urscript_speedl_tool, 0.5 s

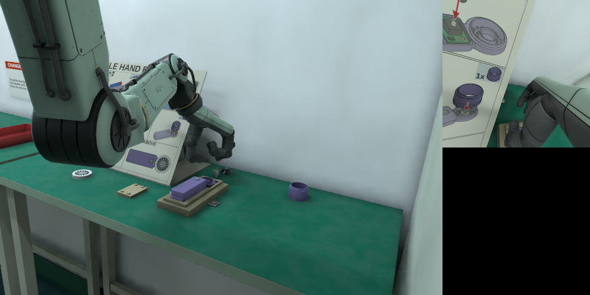R -15 307 851, -2 100 4, 90 0 44, 19, tips 22 30 129, 23 84 131, 8 52 90, -13 49 80. Camera 368, 2 30 95, 100 -5 0

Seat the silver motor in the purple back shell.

speedl(in_tool([0.037, 0.042, 0.003, 0.01, -0.15, -0.69]), a=5)
rq_move(213)
set_thumb([0.000, 0.000, 0.000])
set_index([0.000, 0.000, 0.000])
set_middle([0.000, 0.000, 0.000])
set_ring([0.000, 0.000, 0.000])
